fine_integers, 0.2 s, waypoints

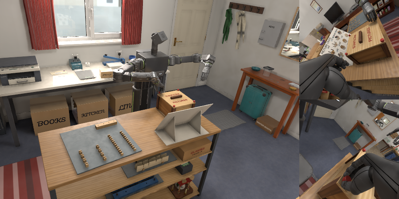R 347 -92 186, 0 2 -100, -17 99 2, 10, tips 13 28 104, 18 49 106, 3 51 105, -11 45 102, -24 46 92. L 433 338 298, 0 0 -100, -52 85 0, 81, tips 13 10 103, 18 -89 104, 3 -90 105, -11 -90 102, -24 -88 86. Base. Camera 1796 -1124 1079, -73 48 -48, 50 86 9
34738,-9181,18635,-2638,31279,387,972,1265,2767,10399,1817,4895,10593,314,5103,10512,-1054,4452,10230,-2351,4620,9185,43334,33846,29797,-8464,30223,-36,8060,1267,1034,10330,1774,-8902,10426,338,-8951,10525,-1055,-9012,10209,-2366,-8786,8575,0,0,0

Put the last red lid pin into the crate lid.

34760,-9180,18381,-2501,31285,390,0,1394,4043,10000,1675,3990,10272,305,4700,10394,-1054,4513,10228,-2351,4616,9186,43417,33832,29781,-8465,30230,-41,8060,1265,1034,10330,1775,-8901,10426,338,-8950,10526,-1056,-9012,10210,-2368,-8785,8575,1,59,0
